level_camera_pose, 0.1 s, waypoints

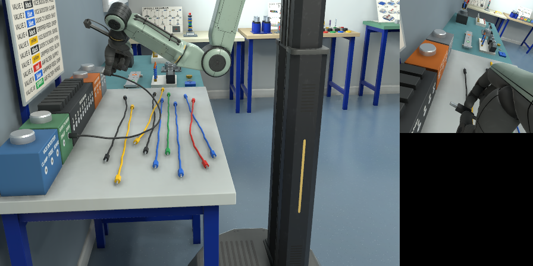R -329 336 1514, -33 94 2, 18 4 98, 0, tips 22 42 129, 24 68 131, 8 53 78, -13 51 69. Base. Camera 1357, 0 35 94, 100 1 0
R418584629467594502518504598000t500500500i500500500m500500500r500500500 B500500500

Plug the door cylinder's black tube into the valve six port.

R416601622475597494501507600000t503518490i504482488m500500499r500500499
